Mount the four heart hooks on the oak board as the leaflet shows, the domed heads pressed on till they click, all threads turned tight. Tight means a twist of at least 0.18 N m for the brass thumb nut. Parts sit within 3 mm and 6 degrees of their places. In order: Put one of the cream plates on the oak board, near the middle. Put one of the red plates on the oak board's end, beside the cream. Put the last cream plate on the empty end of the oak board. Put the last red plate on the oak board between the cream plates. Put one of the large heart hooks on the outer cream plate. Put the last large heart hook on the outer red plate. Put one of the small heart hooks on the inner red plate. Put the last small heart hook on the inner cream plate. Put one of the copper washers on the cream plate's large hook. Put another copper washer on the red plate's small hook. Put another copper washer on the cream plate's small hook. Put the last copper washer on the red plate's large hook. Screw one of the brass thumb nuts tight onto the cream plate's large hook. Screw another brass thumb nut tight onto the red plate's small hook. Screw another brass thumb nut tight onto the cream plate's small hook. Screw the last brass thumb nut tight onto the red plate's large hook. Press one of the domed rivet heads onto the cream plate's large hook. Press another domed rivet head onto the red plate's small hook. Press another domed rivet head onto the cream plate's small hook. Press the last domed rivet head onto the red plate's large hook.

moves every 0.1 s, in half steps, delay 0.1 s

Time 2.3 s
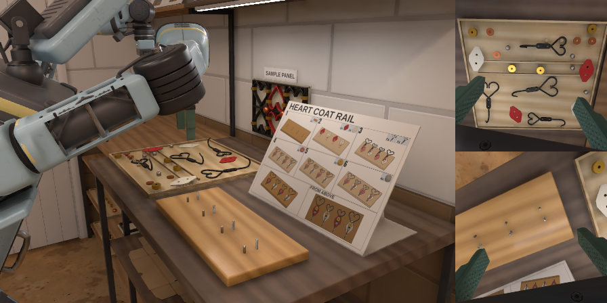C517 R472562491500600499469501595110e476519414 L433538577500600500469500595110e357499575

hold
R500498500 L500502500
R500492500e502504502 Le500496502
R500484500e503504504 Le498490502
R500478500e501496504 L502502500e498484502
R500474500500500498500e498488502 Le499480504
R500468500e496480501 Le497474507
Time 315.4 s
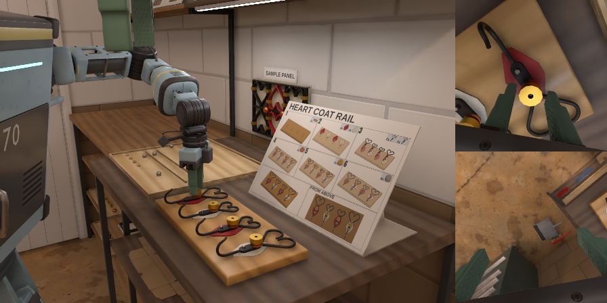C517 R479504345500600499496501600110e427483298 L476605500500600501536499593036e432520555

L500500500500606502500
L498500502500608502500e502492498
L500500502500608500500
L500500502500608500500
L500500502500608500500e502494500
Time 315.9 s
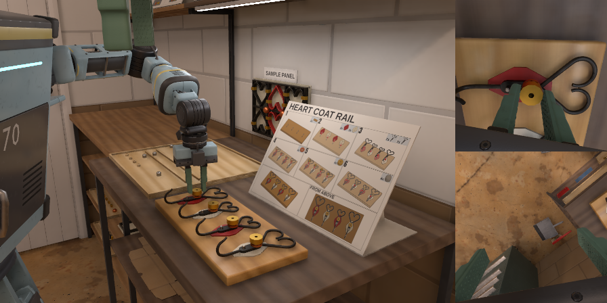C517 R479504345500600500496500600110e427483298 L476605500500600500598500519027e432518555

L500500502502606502500
L500500502502602500500
L500500502500586500500
L500500502500566500500e504492497
L500500502500554500500
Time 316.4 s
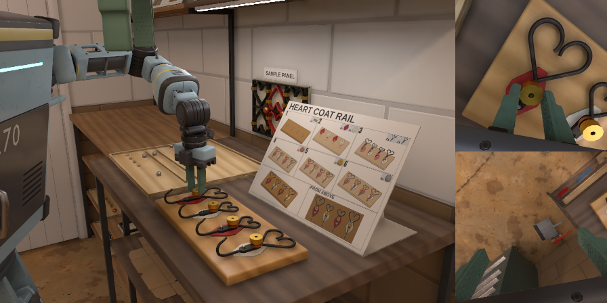C517 R479504345500600499496501600110e427483298 L476605500500600500573500431027e433517555

L502500502500552500500
L502498502500552500500
L502498502502552500500
L502498502502552500500
L502498502500554500500e503492495
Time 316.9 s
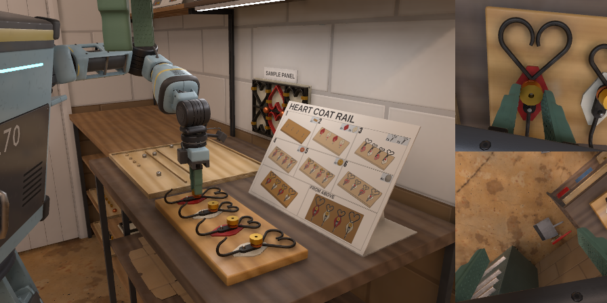C517 R479504345500600499496501600110e427483298 L476605500500600500530500405027e433516554

L502498502500554500500
L502498500502550500500
L502498500502538500500
L502498500500526500500
L502498500500520500500
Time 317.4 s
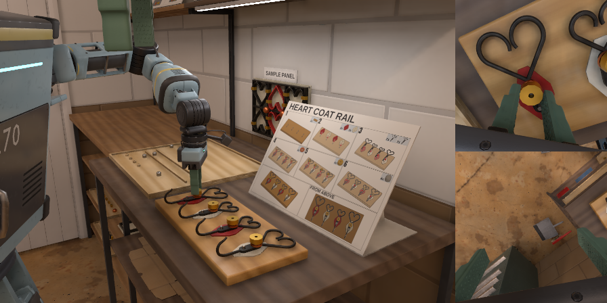C517 R479504345500600499496501600110e427483298 L476605500500600500488500401027e433516554

L500500500500500500500
hold
hold
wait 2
L500500500500500500500
L500500500500506500500
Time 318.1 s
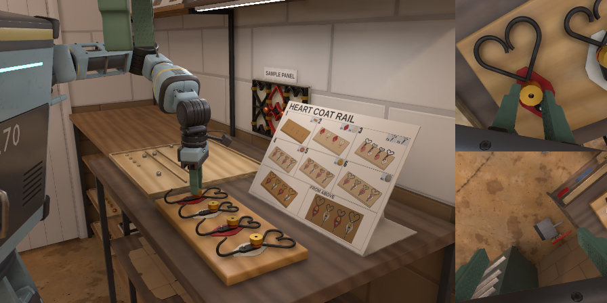C517 R479504345500600499496501600110e427483298 L476605500500600500481500402027e433516554

L500500500500514500500
L500500500500516500500
L500500500500514500500
L500500500500510500500
L500500500500508500500
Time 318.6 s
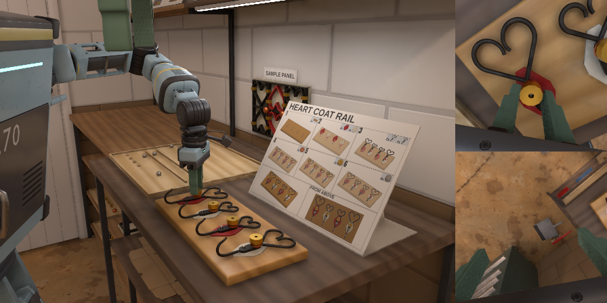C517 R479504345500600499496501600110e427483298 L476605500500600500472500404027e433516554

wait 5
L500502500
hold
hold
L500502500500506500500
L500502500500512500500
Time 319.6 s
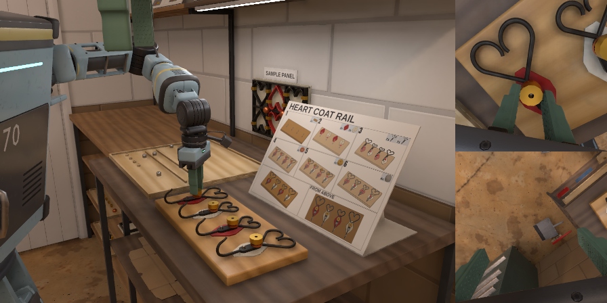C517 R479504345500600499496501600110e427483298 L476605500500600500469500405027e433516554

L500502500500512500500
L500502500500508500500
L498502500500506500500
L498502500500506500500
hold
